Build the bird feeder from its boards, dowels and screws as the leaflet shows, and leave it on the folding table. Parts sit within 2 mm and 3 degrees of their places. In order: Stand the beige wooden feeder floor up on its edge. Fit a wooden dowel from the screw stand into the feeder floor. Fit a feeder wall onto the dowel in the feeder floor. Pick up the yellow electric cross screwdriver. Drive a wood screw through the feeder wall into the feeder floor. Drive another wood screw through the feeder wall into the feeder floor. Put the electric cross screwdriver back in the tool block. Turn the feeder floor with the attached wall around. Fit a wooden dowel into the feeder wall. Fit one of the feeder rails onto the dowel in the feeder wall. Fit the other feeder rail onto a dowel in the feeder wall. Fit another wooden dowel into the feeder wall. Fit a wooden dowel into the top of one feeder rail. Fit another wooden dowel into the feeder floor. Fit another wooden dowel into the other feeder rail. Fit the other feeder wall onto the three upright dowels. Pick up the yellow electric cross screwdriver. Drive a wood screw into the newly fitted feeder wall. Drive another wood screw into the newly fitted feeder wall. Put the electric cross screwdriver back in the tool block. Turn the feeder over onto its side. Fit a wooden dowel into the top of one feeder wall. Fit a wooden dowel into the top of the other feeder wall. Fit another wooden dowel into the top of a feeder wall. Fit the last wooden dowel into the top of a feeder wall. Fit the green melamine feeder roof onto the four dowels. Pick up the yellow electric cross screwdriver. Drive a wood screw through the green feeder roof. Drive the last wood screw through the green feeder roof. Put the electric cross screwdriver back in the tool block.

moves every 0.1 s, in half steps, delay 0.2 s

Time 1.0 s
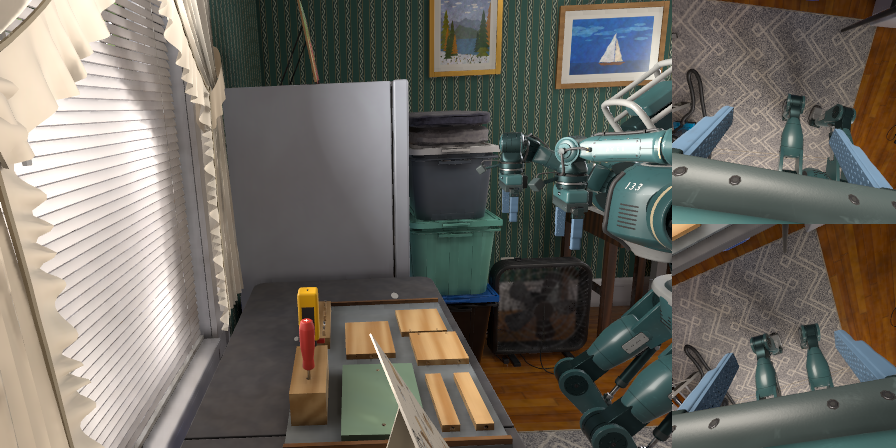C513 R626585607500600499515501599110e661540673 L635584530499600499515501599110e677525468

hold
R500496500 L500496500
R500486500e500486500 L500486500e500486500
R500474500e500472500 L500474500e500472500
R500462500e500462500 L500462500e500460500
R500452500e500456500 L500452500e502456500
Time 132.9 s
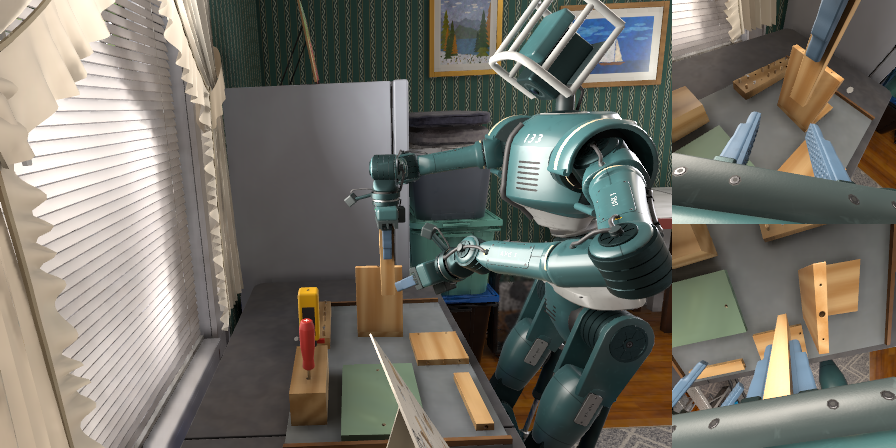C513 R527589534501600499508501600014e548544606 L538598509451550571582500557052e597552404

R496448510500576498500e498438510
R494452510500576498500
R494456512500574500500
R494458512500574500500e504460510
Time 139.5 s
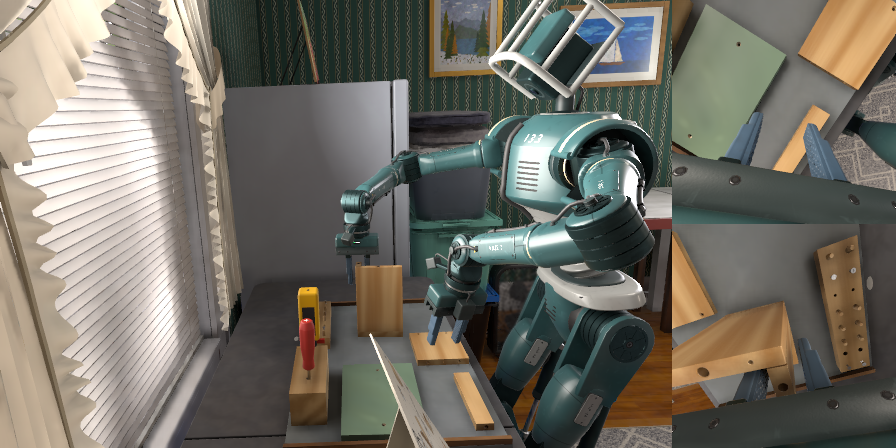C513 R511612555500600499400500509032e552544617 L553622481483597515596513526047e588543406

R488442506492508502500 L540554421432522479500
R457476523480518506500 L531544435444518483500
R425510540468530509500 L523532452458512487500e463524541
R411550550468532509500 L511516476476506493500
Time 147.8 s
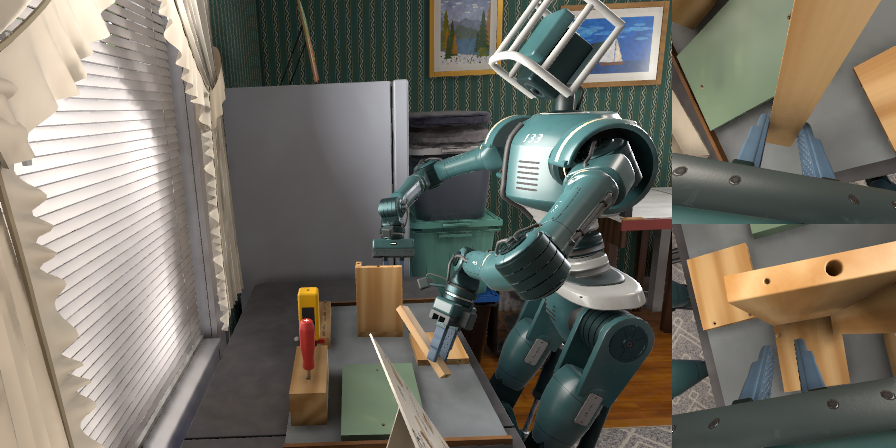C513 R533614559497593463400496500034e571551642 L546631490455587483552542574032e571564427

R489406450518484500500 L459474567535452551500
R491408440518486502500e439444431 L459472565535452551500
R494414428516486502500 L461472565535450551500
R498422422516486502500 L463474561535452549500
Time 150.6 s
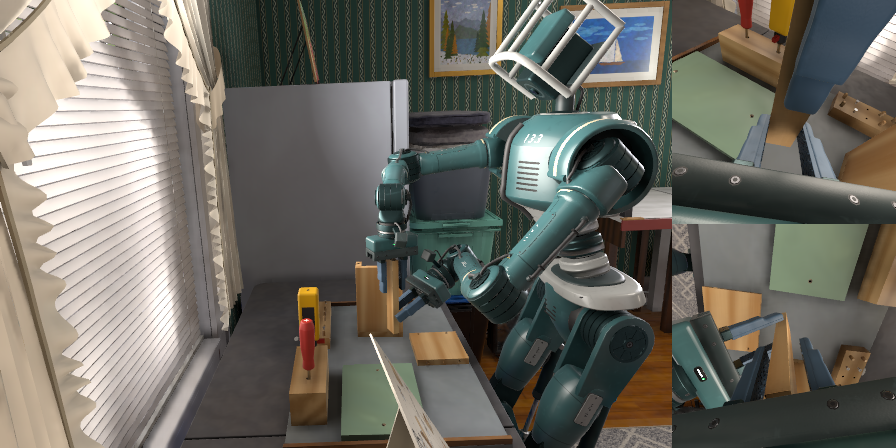C513 R529605516500600499406500465036e546542589 L530619517418549471466499594032e570585458

R500500500
R500500500500500500464
hold
hold
hold
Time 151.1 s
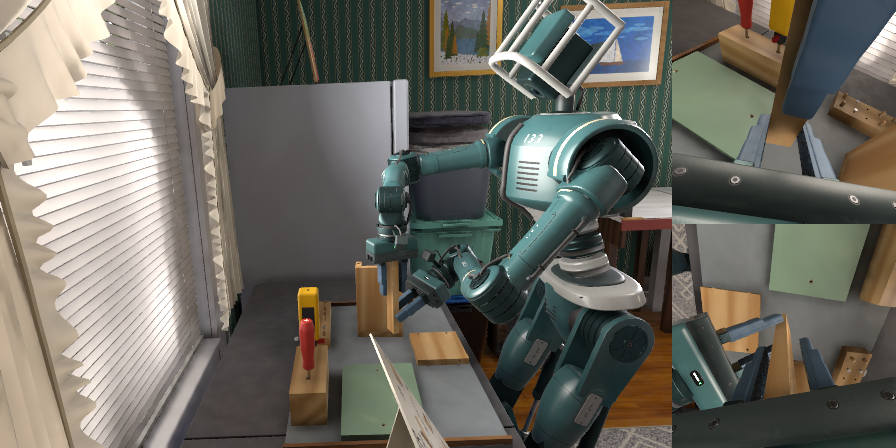C513 R529606516500600499406500465035e546542588 L530619517418549471466499594032e570585458

hold
hold
hold
hold
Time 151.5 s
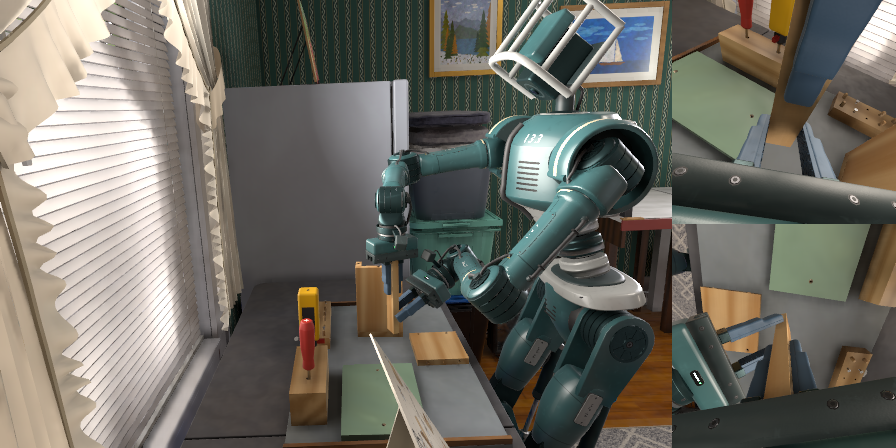C513 R529606516500600499406500465014e546542588 L530619517418549471466499594032e570585458

L500500500500500500519
hold
hold
hold
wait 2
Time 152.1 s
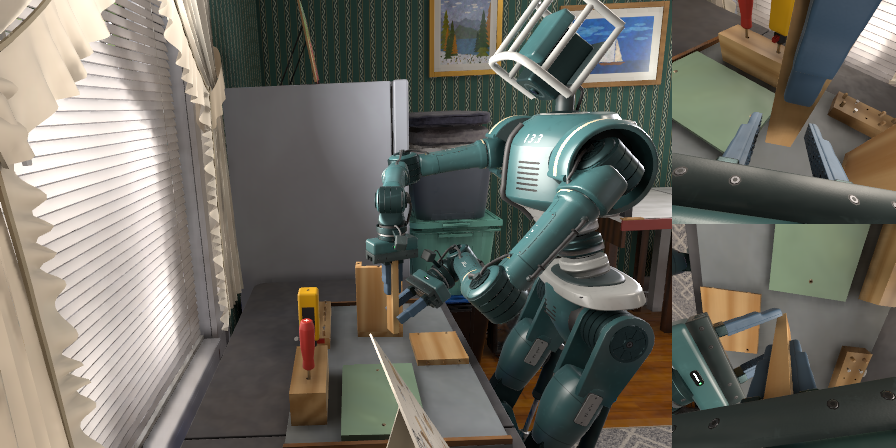C513 R529606516500600499406500465014e546542588 L530619517418549471466499594051e570585458

L508496502e496496504
L524486509e496498510
R498490504 L542472511e528528509
R494476508500504500500 L554462507500502500500e588576504
R492460514500508500500 L556458491e622590501
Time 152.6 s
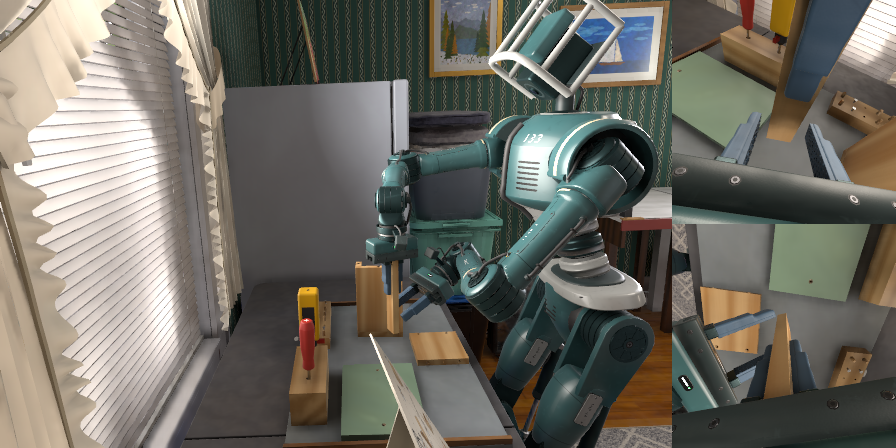C513 R529605516500600499406500465014e546542589 L534616519418549471466499594051e572587459

R491436524500512500500 L541466451e615564468
R489410538500514500500 L518474414498498502500e595530434
R493402550500514498500 L502470420e563510441
R499404556500514498500 L495460450e537504471
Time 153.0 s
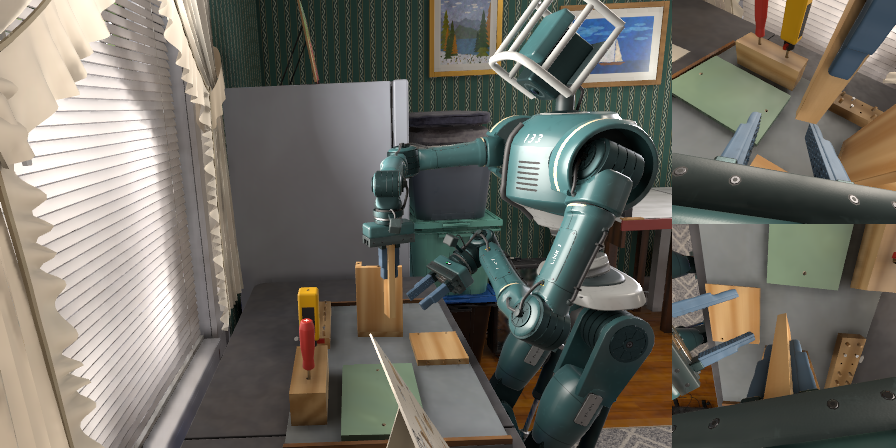C513 R526592521500600499404499473014e546535594 L542609509418550471466499594051e594600452

R503408564500514500500 L494468480e516502492
R507414568500512500500 L498488494e504502498
R512420578502514498500
R516434584502516498500e528460577
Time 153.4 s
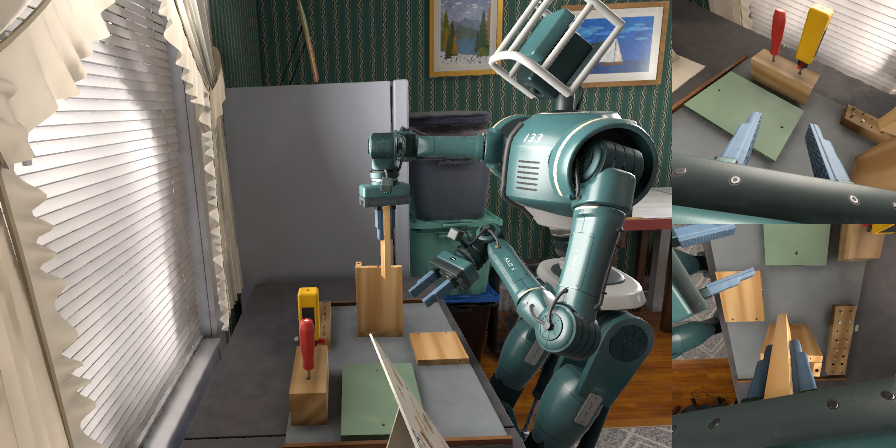C513 R527575532500600499402500481014e547528603 L542603503418549470465499594051e599600448

R522466590500518500500e536462583
R526508591500518500500
R526554573500516498500 L500500500
R521588548502514498500
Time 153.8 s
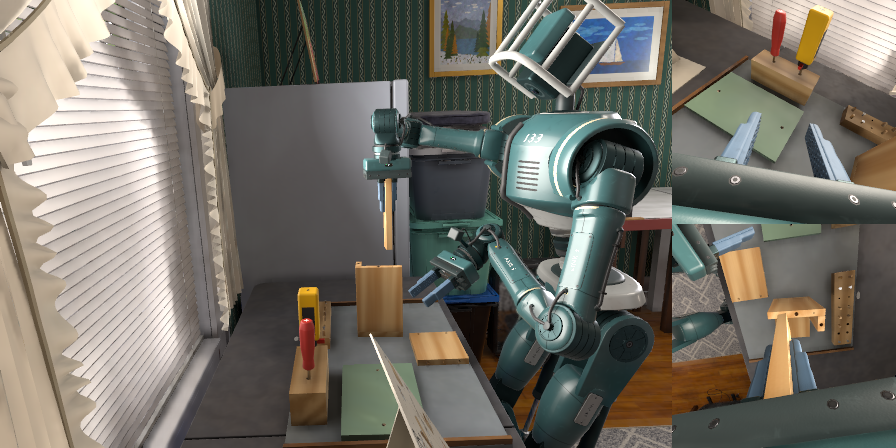C513 R530564550499600499400499493014e553520619 L542603502418549470465499594051e599600448

R515606524502510500500
R514612512500508500500
R512612504500506500500
R510612498500506500500
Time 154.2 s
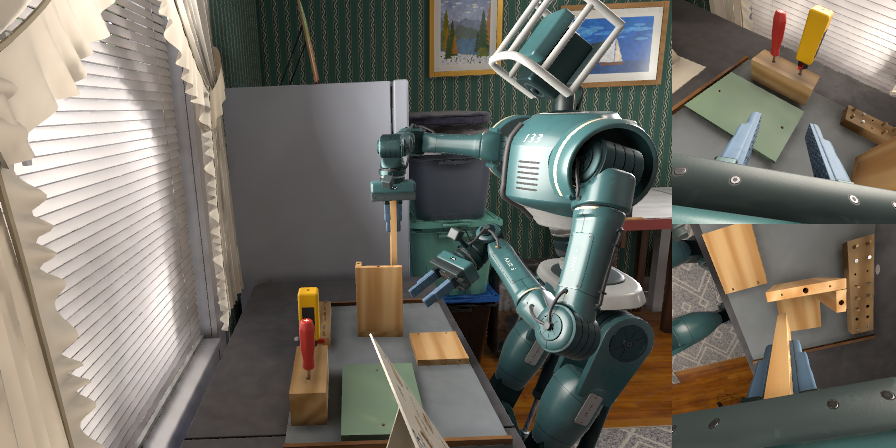C513 R535586559500600499400500503014e558530631 L542603502418549470465499594051e599600448

R508608494500506500500
R506602492
R502574482500504500500
R501538474
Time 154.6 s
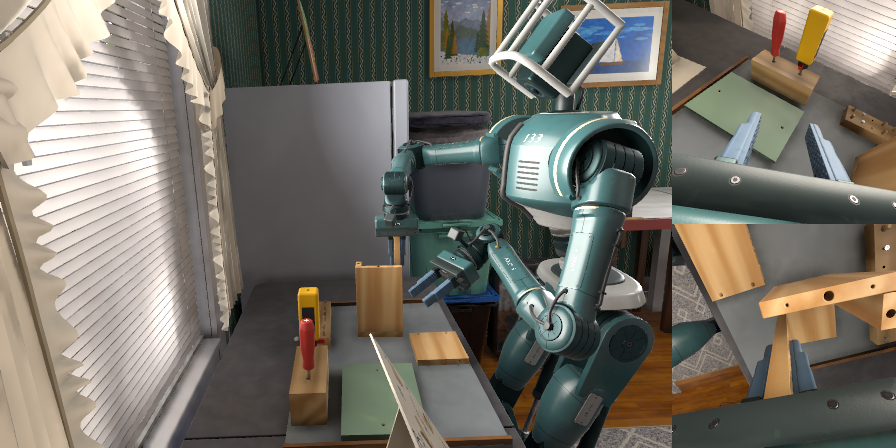C513 R537609559501600500400501507014e558542630 L542603502418549470465499594051e599600448

R499516474e492520482
R500508482e496522486
R498502492e500516494
R498500496e500504498
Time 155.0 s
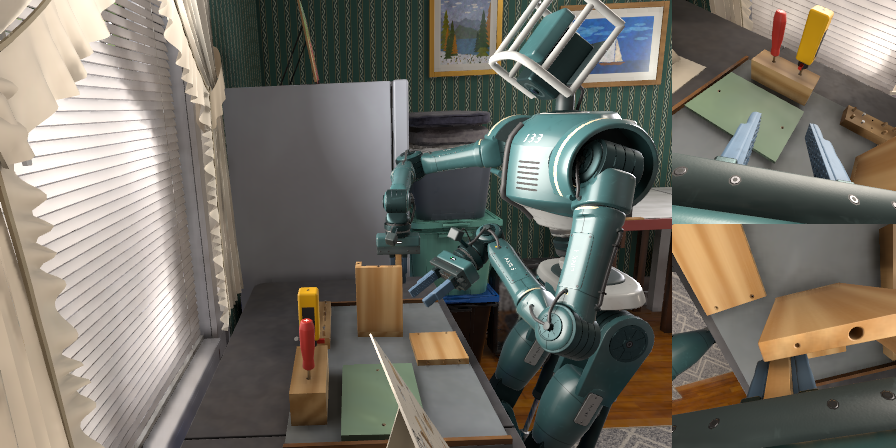C513 R537615554501600500400501508014e557546626 L542603502418549470465499594051e599600448

hold
hold
R500500498
R502500496e502510500
R502504496500500502500e502514498
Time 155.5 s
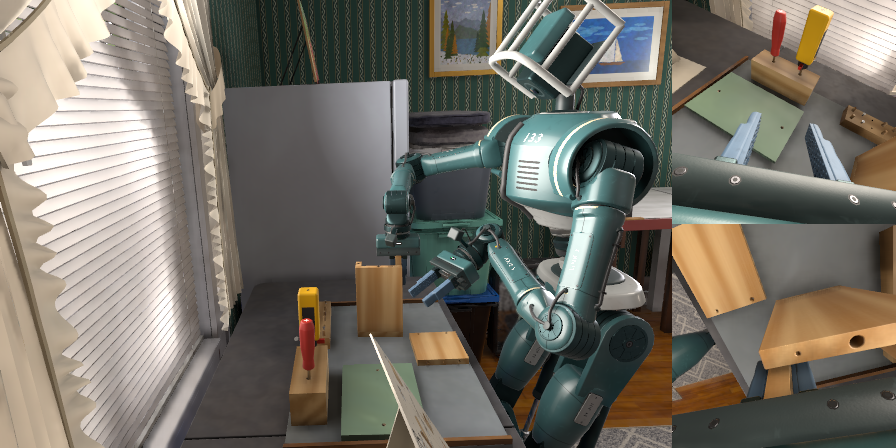C513 R537615553500600500400500508014e557547625 L542603502418549470465499594051e599600448

R500508498e502510500
R500514498e502512498
R500518500e502510498
R500522500
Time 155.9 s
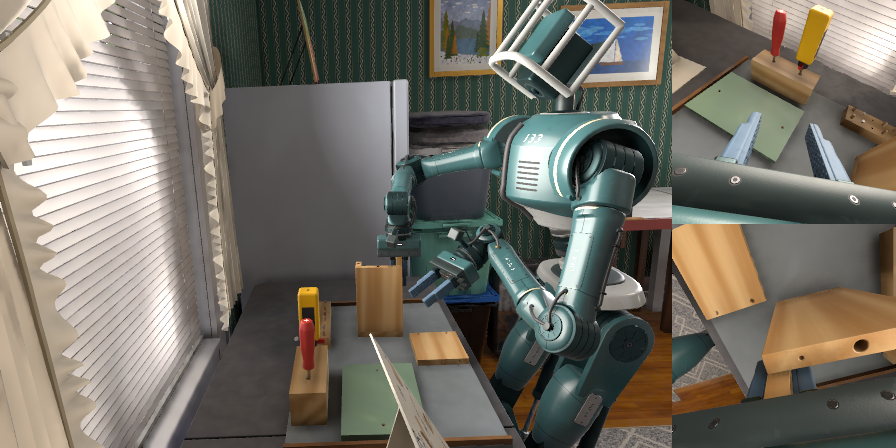C513 R537616553500600500400500508014e557549624 L542603502418549470465499594051e599601448

R500528500
R500534500
R500540500
R500544500
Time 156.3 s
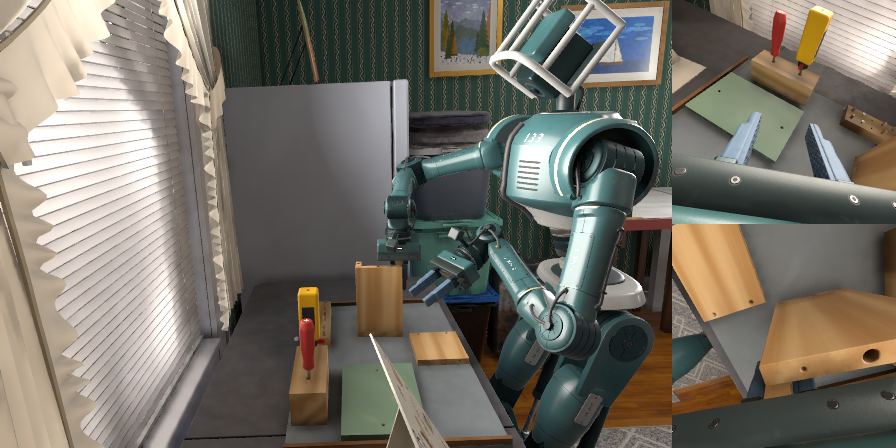C513 R537618553500600500400500508014e557551624 L542603503418549470465499594051e599600448

R500550500
R500550502
R500548502
R500548502
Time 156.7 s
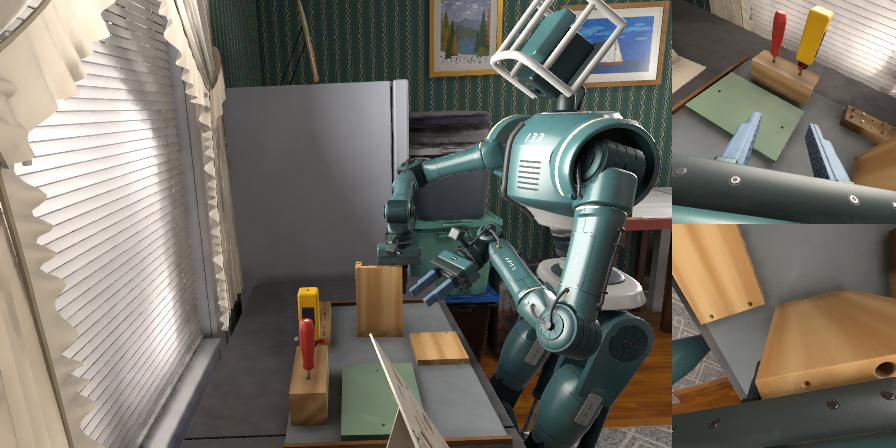C513 R537621552500600499400500508014e557553623 L542603503418549470465499594051e599600448

R496502500500500500500
hold
hold
L502498500
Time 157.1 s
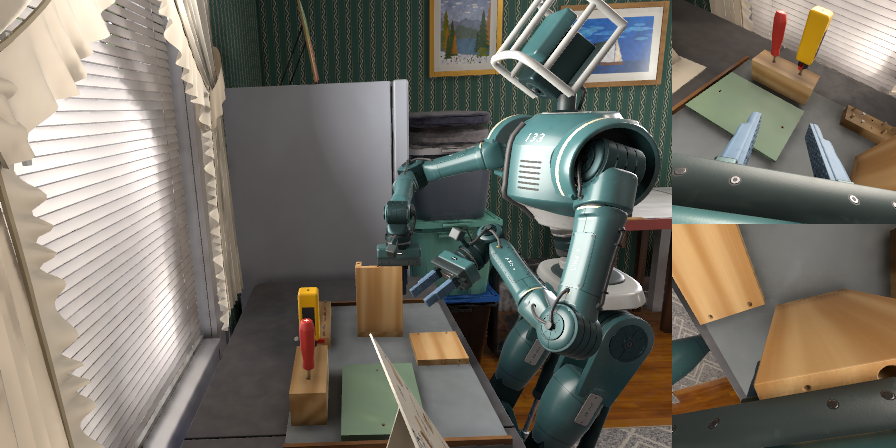C513 R537621553500600499400500508014e557553624 L542604502418549470465499594051e599601448

hold
hold
R502504500500500498518
hold
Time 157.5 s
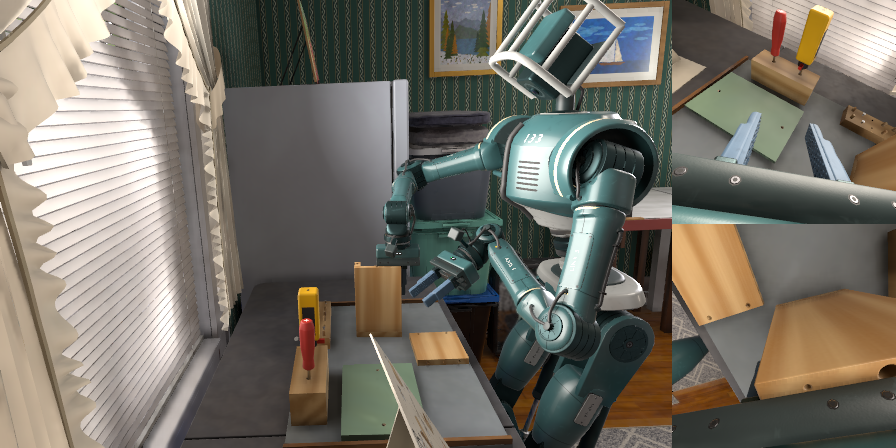C513 R536621552500600499400500508014e557553623 L542603502418549470465499594051e599600448

hold
hold
hold
hold
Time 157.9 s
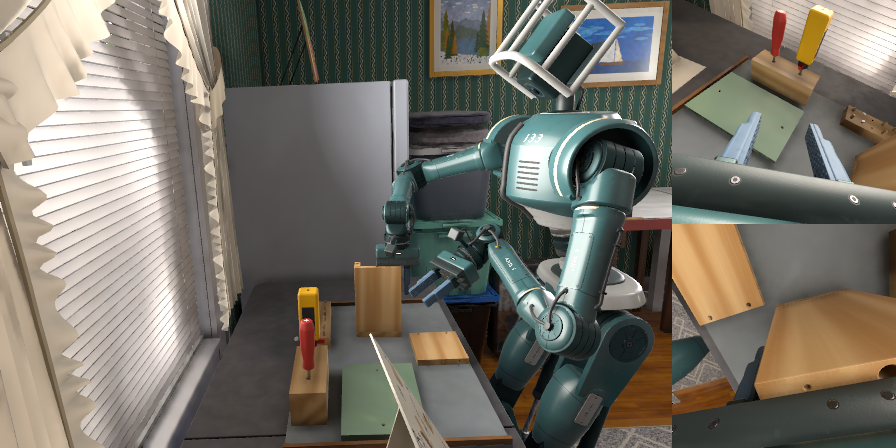C513 R536621552500600499400500508032e557553623 L542603502418549470465499594051e599600448

R500500500
R500490502
R500474502
R500448500
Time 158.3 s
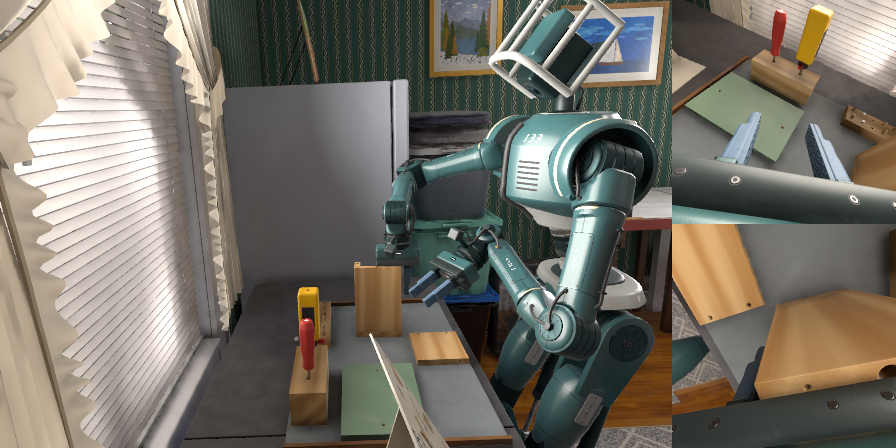C513 R536621552501600499400501508032e557553623 L542604502418549470465499594051e599600448

R500428500
R498412500e496470506
R500408500500498500500e498484502
R500422500500492500500
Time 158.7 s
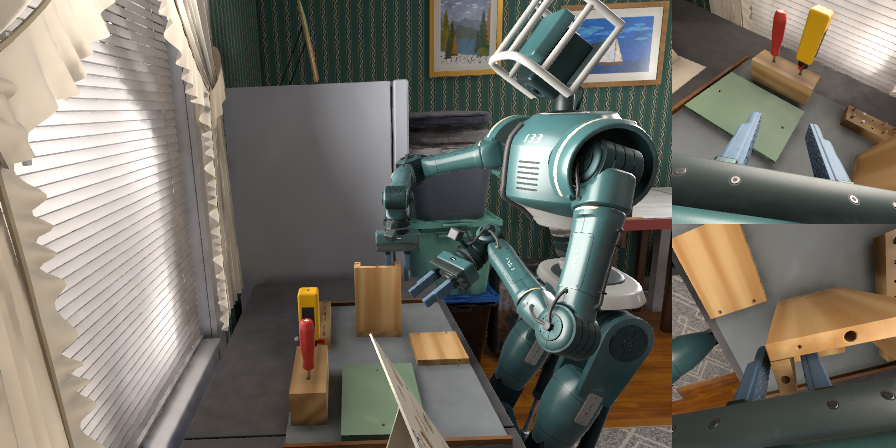C513 R536609553500600499400501508032e557549625 L542603502418549470465499594051e599600448

R498440500500482502490
R496448502500458504500
R496448502500438504500
R494450502500428504500
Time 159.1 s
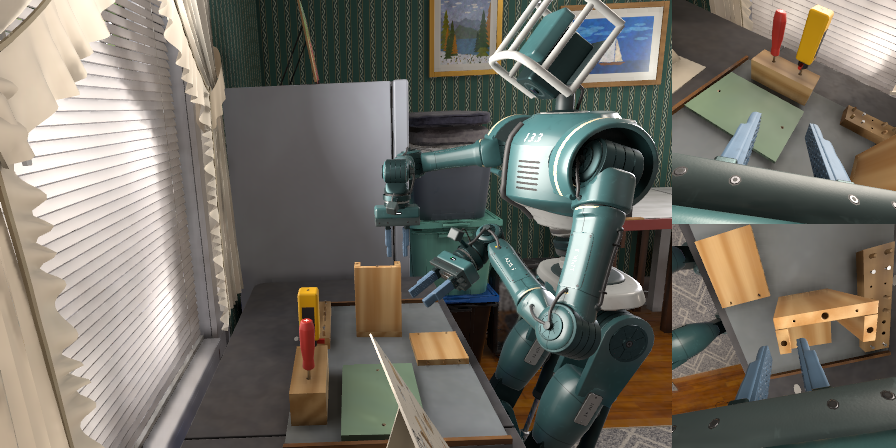C513 R536592553499600499400499493022e556543625 L542604502418549470465499594051e599600448

R492454504500426504500
R492460506500424506500
R490464506500424508500
R490470506502426508500
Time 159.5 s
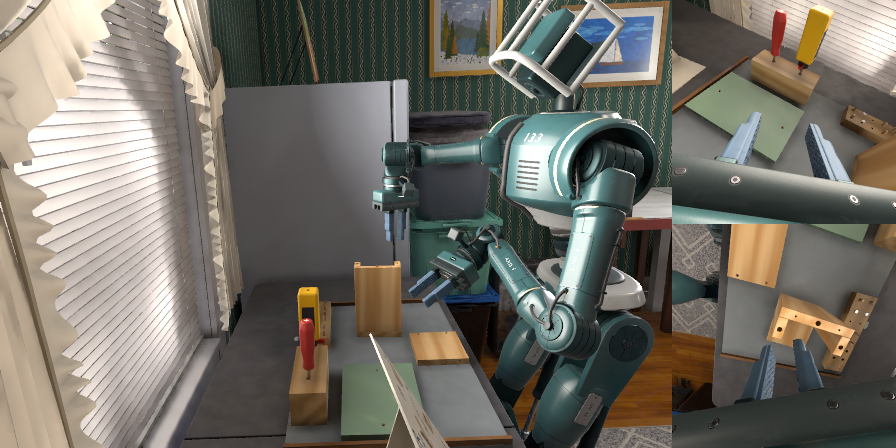C513 R534582553496600497418495443022e556537627 L542604502418549470465499594051e599600448

R488474508504426508500
R486480510504426508500
R486486512506426508500
R484492512506426508500
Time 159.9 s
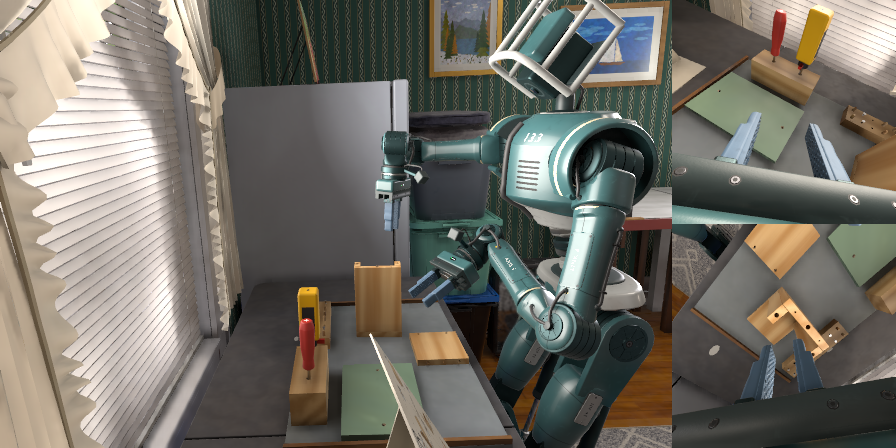C513 R532577555492600496460493409022e557535628 L542604502418549470465499594051e599600448

R482496512508426510500
R480500514508428510500
R480506514510428510500e508490514
R478512514510428510500e508494512 Le498504502
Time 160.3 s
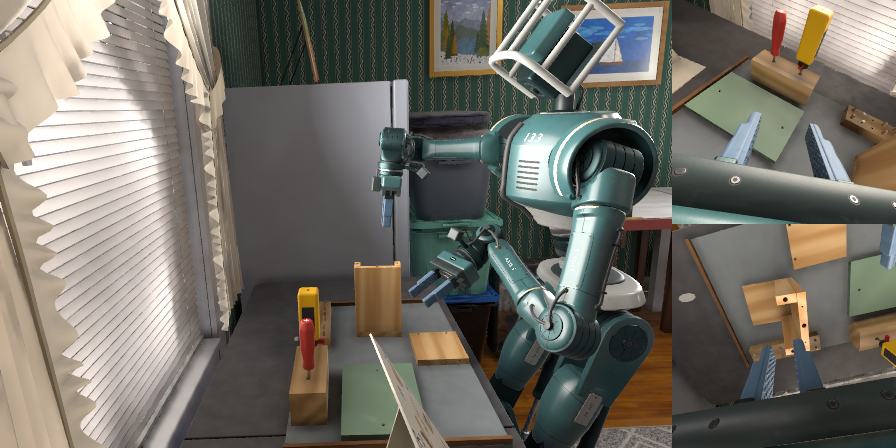C513 R529576557488599495506496400022e558534630 L542604502418549470465499594051e599600448

R478514516512426510500
R476520515514426510500
R474524517514428512500
R474530515514428510500
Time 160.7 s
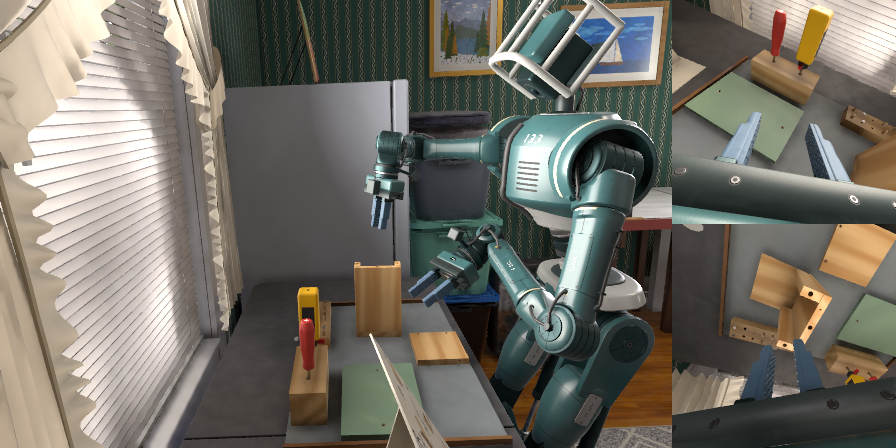C513 R524578560483598496556506417022e559533632 L542603502418549470465499594051e599601448

R472534517516428510500
R470538517518428510500
R468540517520428512500
R468544517520430512500
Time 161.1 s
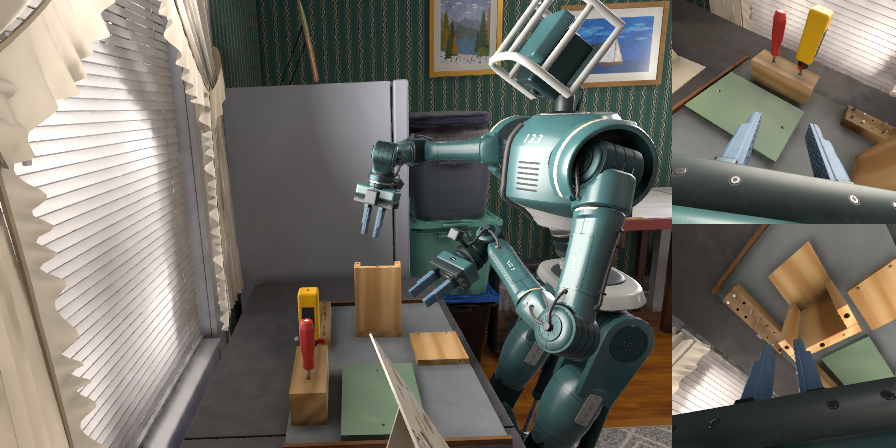C513 R517586564476597496591521464022e561536635 L542604502418549470465499594051e599601448

R466550517522430510500e504508504
R464554517522430510500e500506498
R462556515524428511500
R462560515524430511500
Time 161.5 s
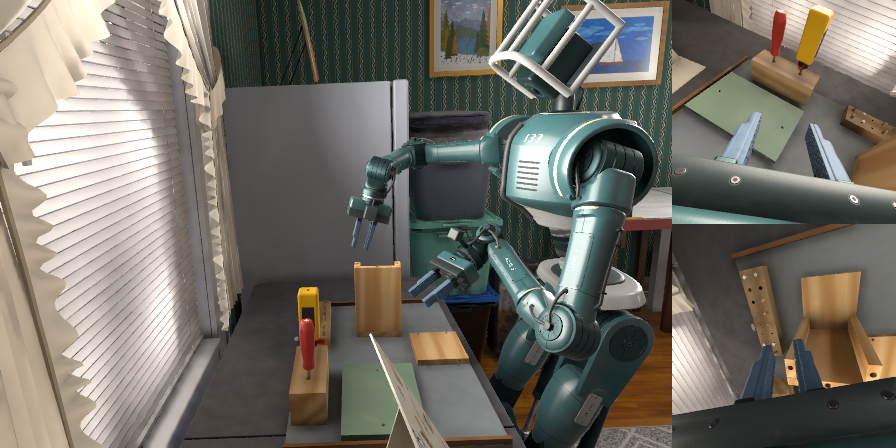C513 R511595568471596497595529510022e562537635 L542603502418549470465499594051e599600448

R460562513526430511500
R458566513526432511500
R456568513528432511500
R456572511530432511500
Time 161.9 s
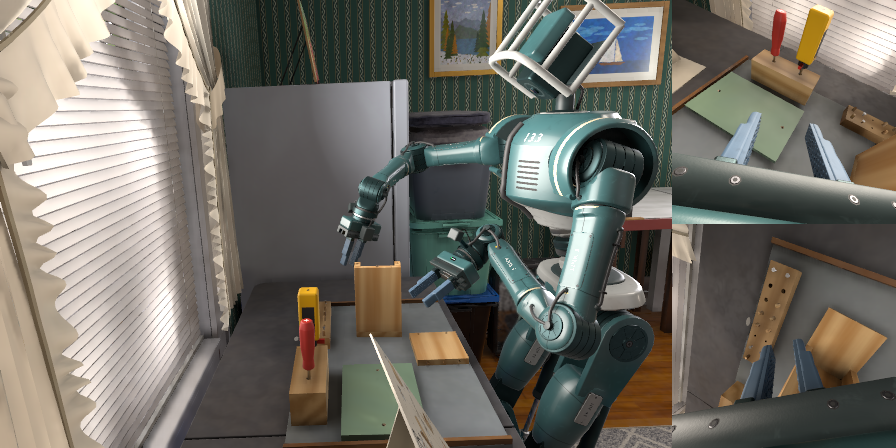C513 R503608571465594498574529560022e561540634 L542604502418549470465499594051e599600448

R454574507530432509500
R452574505530434509500
R452572505530436509500
R460558503526448509500
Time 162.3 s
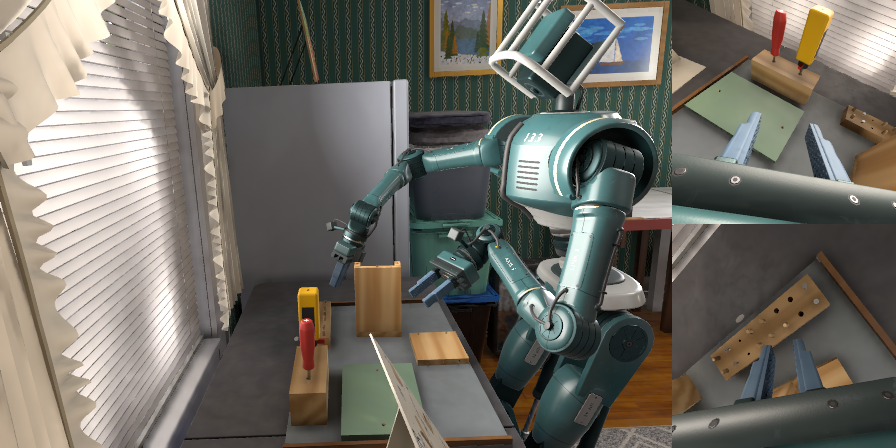C513 R493623573460592499534516593022e559545629 L542604502418549470465499594051e599600448

R472540501518464506500
R486520500510480502500
R496506500
hold
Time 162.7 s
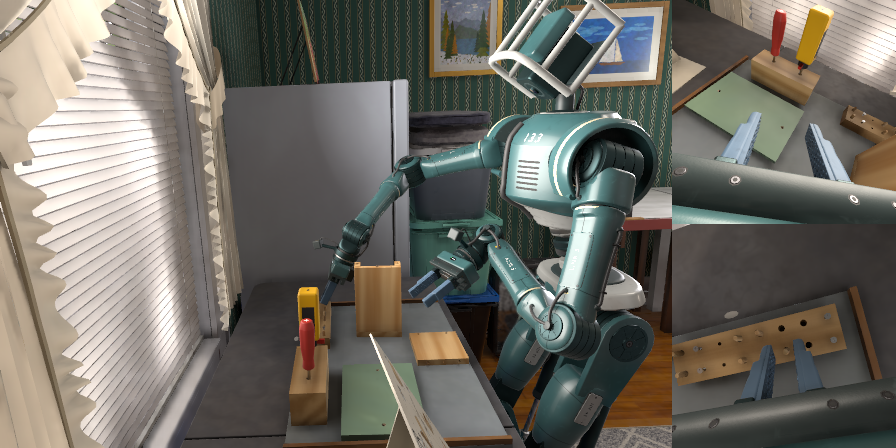C513 R486634573455590500501500600022e556549622 L542604502418549470465499594051e599600448

hold
R500514500498502502500
R500526500
R500528500500502502500
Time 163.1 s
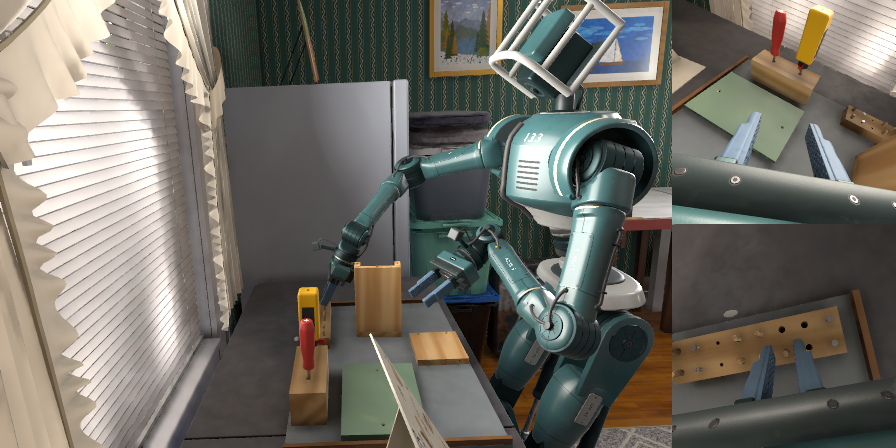C513 R486635573455589500500500600022e555550621 L542604502418549470465499594051e599600448

R498518500
hold
R502504500
hold
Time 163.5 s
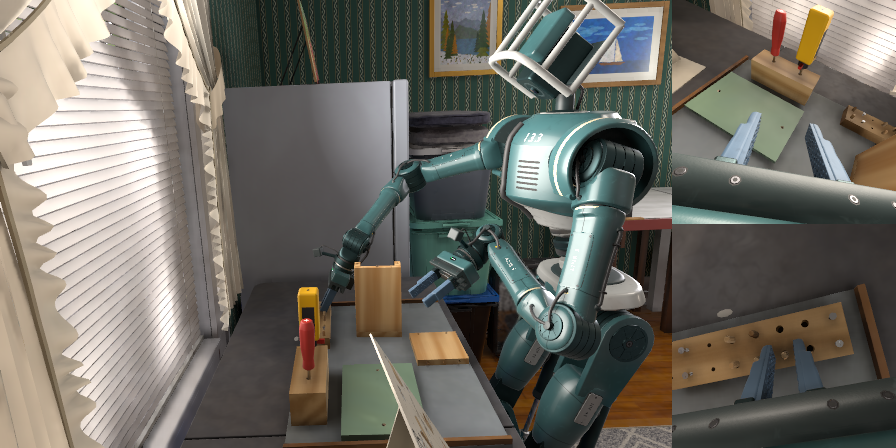C513 R486640574454589500500500600022e556553620 L542604502418549470465499594051e599600448

R500500500500500500478
hold
hold
hold
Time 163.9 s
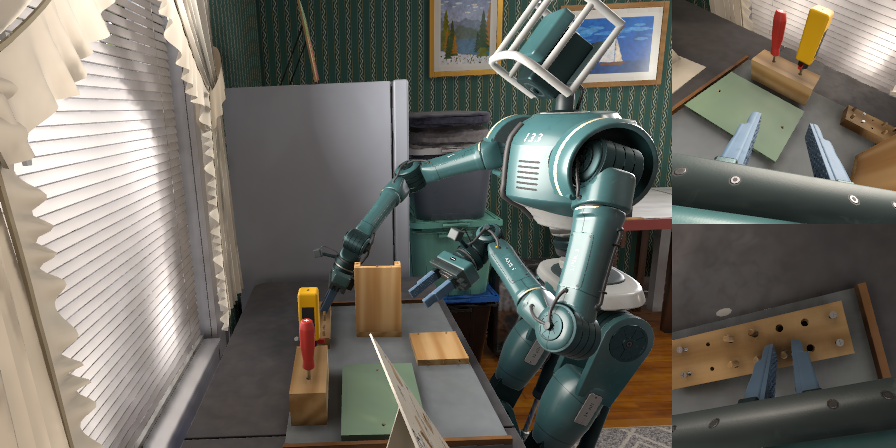C513 R486640574454589500500500600009e556553620 L542604502418549470465499594051e599600448

hold
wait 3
R500494500 L482510512500508494470e504504506
R500486500 L459520525498518488500e504506512
R500474500 L435532541498526482500e484498512
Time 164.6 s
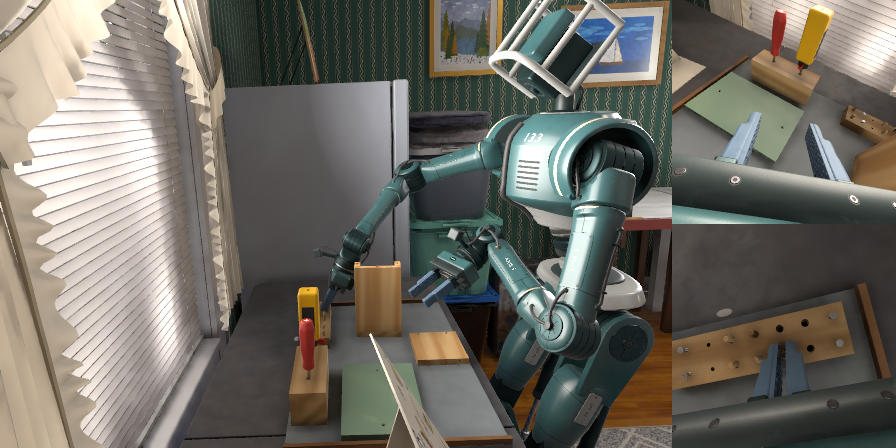C513 R486640573454589500500500600006e556553620 L542604502418549470465499594051e599600448

R500466500 L419542550499534476500
R500458500 L409546554499538472500
R502452500500498500500 L411546556499540472500
R506428494500492500500e502452522 L411544556499540474500
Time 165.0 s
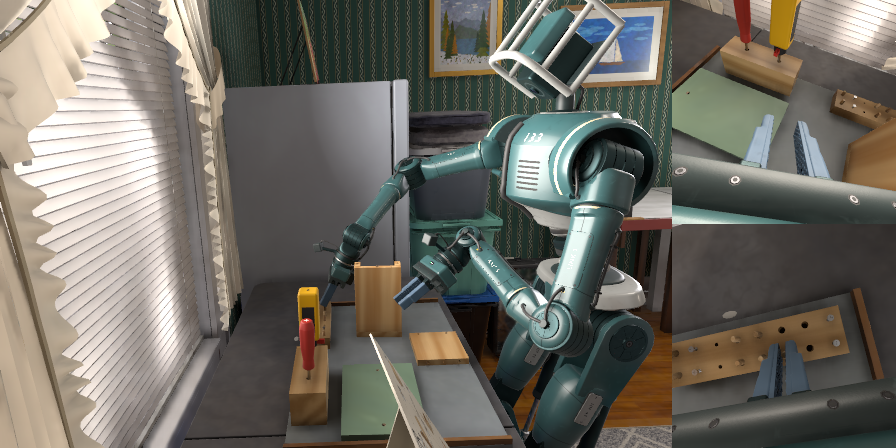C513 R486635573454589500500500600006e556550622 L529610510421559483482504598021e596600451

R514404488500488498500 L411546556501540472500
R524396481500486498500 L413544554501540472500
R535396473500486498500 L413544556499542472500e429456539
R545404467500484500500 L415544554499542474500e427450550
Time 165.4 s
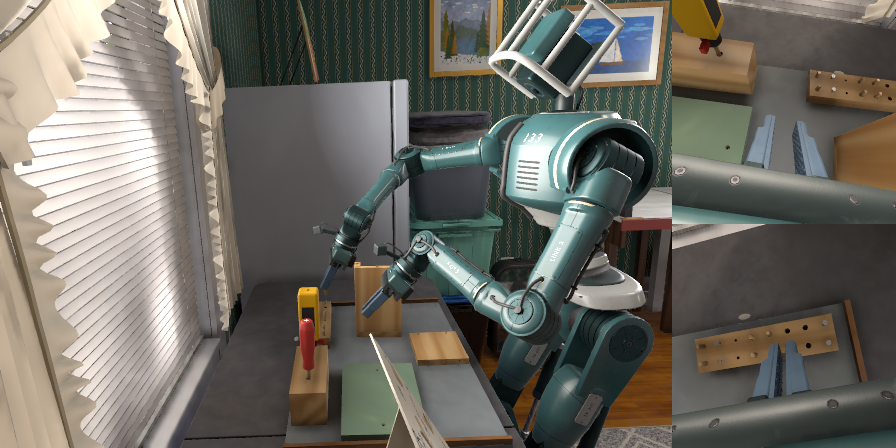C513 R487620572454589498496500600006e556541626 L510620522432573503512507599021e583595456

R553408461500482500500 L417542552499538474500e431446565
R561416455500482498500 L431534543498532478500
R567428451500480498500 L451524531500524484500
R563468453500476498500 L476512515500512492500
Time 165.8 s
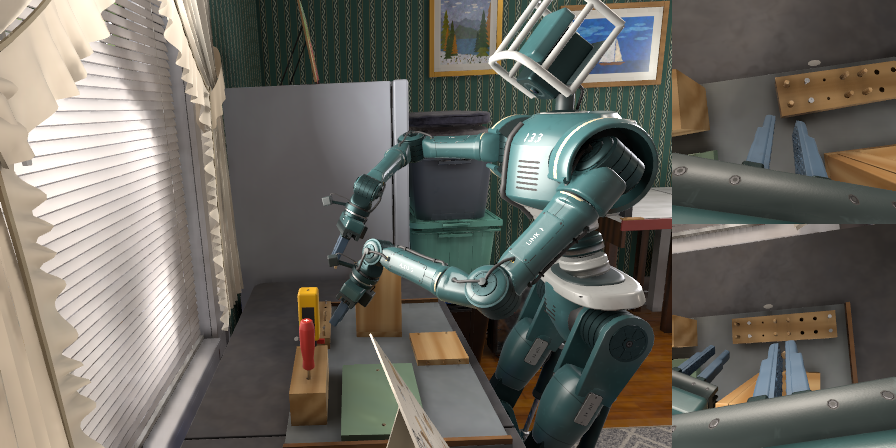C513 R497597564455589491482501598006e559528632 L490631534454587519543503590021e566582470

R553506459500474498500
R531522475500482500500
R512518490
R502512500
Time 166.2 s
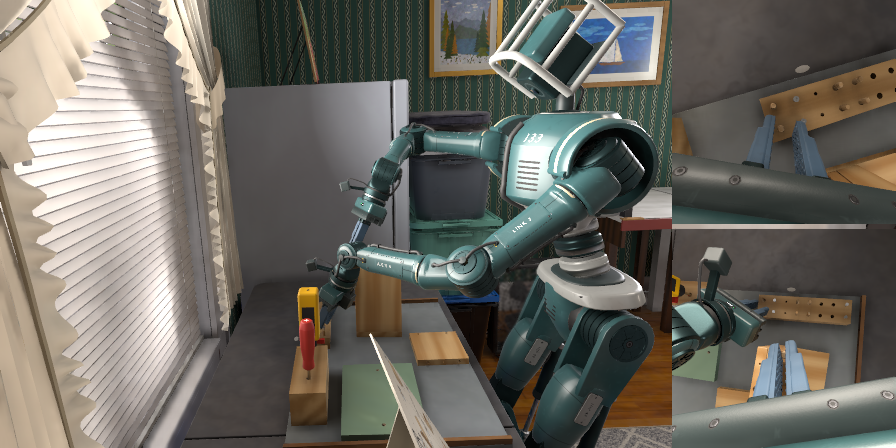C513 R509592555458589484466501594006e559527632 L486634537460589522550501586021e564580475

hold
hold
hold
R498498498 L498508500
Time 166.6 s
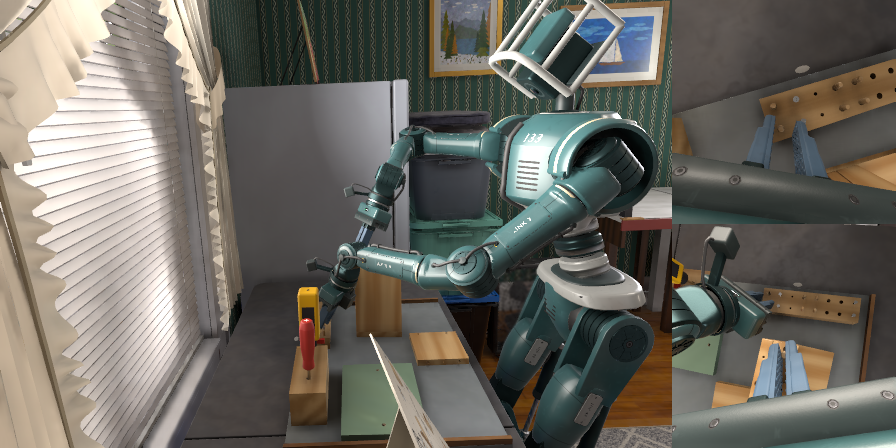C513 R510594555457589484465501594006e559528632 L486634537460589522550501586021e564580475

R494498498 L498518500500502500500
R494498498500500502500 L500524500
R494500498 L500524498
L500518500
L500512500
